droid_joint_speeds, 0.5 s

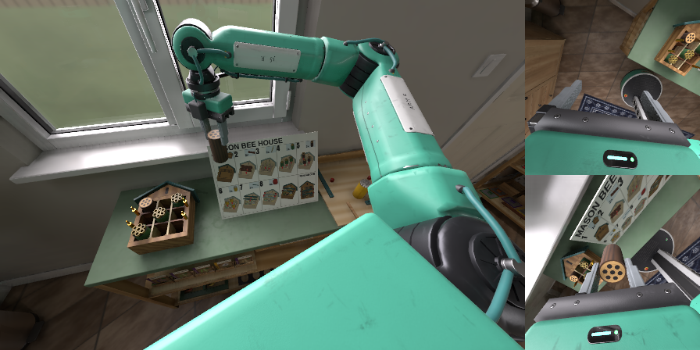R joints 105 34 -87 104 -75 98 -51, 537 -116 366, 0 0 -100, -84 -54 0, 45. L joints -12 119 22 97 119 -94 17, 492 507 442, 0 0 -100, 0 -100 0, 110. Torso joints 646. Base. Head -28 48. Camera 124 -36 656, 59 -32 -74, -48 -88 0

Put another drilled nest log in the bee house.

[-0.14, -0.52, -0.07, -0.30, -0.15, -0.15, 0.19, 0.68, 0.00, 0.00, 0.00, 0.00, 0.00, 0.00, 0.00, 0.00, 0.000, 0.000, 0.000, 0.000, 0.00, 0.00]
